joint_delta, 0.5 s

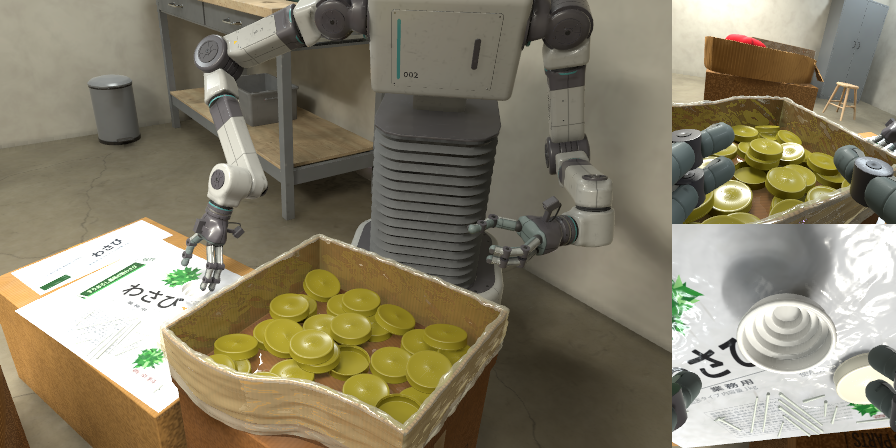R joints 10 71 -35 110 16 -55 5, 507 -518 418, 31 -31 -90, 63 78 -5, 102, tips 0 -60 146, 12 59 147, -12 59 147. L joints 9 13 3 119 96 -59 23, 584 120 629, 47 -88 0, -87 -47 15, 61, tips 0 40 146, 12 -38 147, -12 -38 147. Torso joints 50. Camera 1503 24 1122, -87 -18 -46, -21 98 1

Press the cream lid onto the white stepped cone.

R556548504497762524331501t500500500i500500500m500500500 L500500500501500500500500t500500500i500500500m500500500
